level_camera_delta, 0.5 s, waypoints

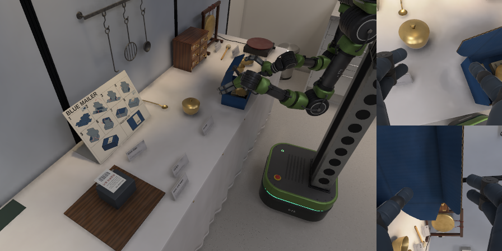R 352 784 1383, -92 8 39, -7 -100 4, 73, tips 0 -45 145, 12 44 146, -12 46 147. L 210 788 1177, -55 66 52, 68 -1 73, 84, tips 0 50 145, 12 -51 147, -12 -51 147. Base. Camera 1006, 1 67 74, 100 -1 0

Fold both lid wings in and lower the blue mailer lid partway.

R535498544452509485501t500500500i500501500m500499500 L500500500500500500488t500495500i500505500m500505500 B500500500
